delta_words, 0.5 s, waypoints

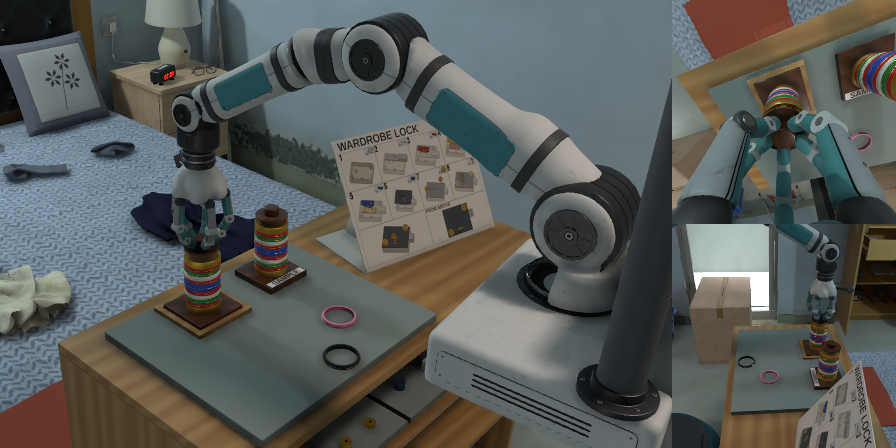R -216 722 1295, 0 100 0, 92 0 -40, 26, tips 0 -21 147, 20 -6 146, 12 17 146, -13 17 147, -20 -7 146. Base. Camera 908, 2 47 88, 100 -5 0

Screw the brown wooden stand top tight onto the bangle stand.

R up 2 tipaway 0 open 4t500497499i502499500m501502500r499502500l498499500 B500500500
